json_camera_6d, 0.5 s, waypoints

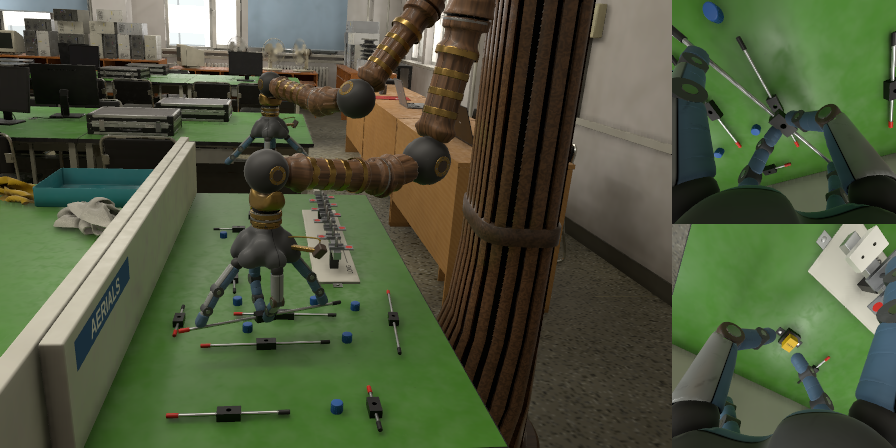R -227 -193 2018, -4 95 32, -3 31 -95, 39, tips 0 -30 179, 145 0 157, 0 29 179, -145 0 159. L -140 172 1157, -5 95 30, 47 29 -83, 14, tips 0 16 176, 127 0 171, 0 -18 176, -127 0 172. Base. Camera 624, 4 -95 -31
{"right": {"position": [-0.227, -0.193, 2.018], "rotation": [0.999, 0.047, -0.015, -0.029, 0.314, -0.949], "gripper": 0.039, "thumb": [0.000, -0.030, 0.179], "index": [0.145, 0.000, 0.157], "middle": [0.000, 0.029, 0.179], "ring": [-0.145, 0.000, 0.159]}, "left": {"position": [-0.140, 0.172, 1.157], "rotation": [0.881, -0.102, 0.462, 0.470, 0.289, -0.834], "gripper": 0.014, "thumb": [0.000, 0.016, 0.176], "index": [0.127, 0.000, 0.171], "middle": [0.000, -0.018, 0.176], "ring": [-0.127, 0.000, 0.172]}, "base": [0.000, 0.000, 0.000]}

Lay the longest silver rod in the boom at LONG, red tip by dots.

{"right": {"position": [-0.228, -0.193, 2.018], "rotation": [0.999, 0.046, -0.015, -0.029, 0.315, -0.949], "gripper": 0.039, "thumb": [0.000, -0.030, 0.179], "index": [0.146, 0.000, 0.157], "middle": [0.000, 0.029, 0.179], "ring": [-0.146, 0.000, 0.158]}, "left": {"position": [-0.108, 0.121, 1.234], "rotation": [0.367, -0.273, 0.889, 0.929, 0.155, -0.335], "gripper": 0.000, "thumb": [0.000, -0.018, 0.147], "index": [0.119, 0.000, 0.176], "middle": [0.000, 0.032, 0.128], "ring": [-0.117, 0.000, 0.176]}, "base": [0.000, 0.000, 0.000]}
